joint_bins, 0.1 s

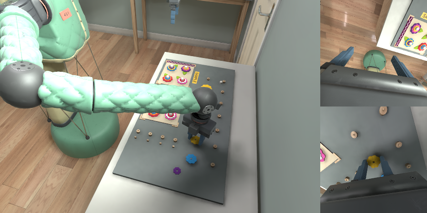R joints 101 54 -115 83 -82 74 -39, 871 -488 37, 0 0 -100, 91 -42 0, 36. L joints 94 49 -84 118 -84 96 -110, 668 176 208, 0 0 -100, 0 -100 0, 110. Torso joints 581. Camera 839 -1006 739, -14 68 -72, 98 21 0

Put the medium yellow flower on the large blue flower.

130 129 129 130 128 130 128 82 128 128 128 128 128 128 128 255 128
